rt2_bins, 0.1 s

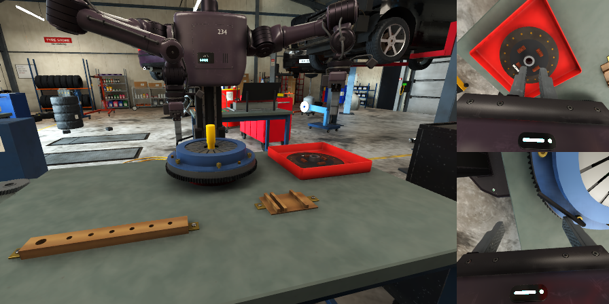R 254 -160 959, -2 0 -100, 100 0 -2, 96. L 423 349 1046, 0 0 -100, 77 -63 0, 20. Base. Camera 1068 -154 1135, -93 21 -29, 22 98 -1

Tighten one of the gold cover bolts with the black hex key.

0 131 131 129 128 128 128 32 128 128 128 128 128 128 209 128 128 128
